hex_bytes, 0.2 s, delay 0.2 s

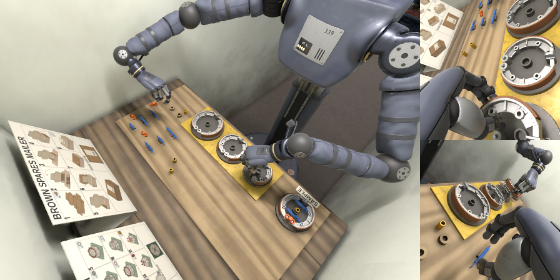R -189 656 644, 15 97 -19, 91 -21 -36, 31, tips 15 24 124, 23 69 125, 6 70 126, -10 40 66, -22 39 59. L 185 694 358, 0 100 0, 97 0 -25, 17, tips 16 -30 124, 24 -63 125, 6 -62 125, -10 -43 56, -22 -42 51. Base. Camera 800, 3 83 55, 100 -3 0

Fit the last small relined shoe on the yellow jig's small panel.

800800800800800800ACC8008008008008008008008008008008008008008008008067FD803800800800FA7800800800800800800800800800800800800800800800800800800
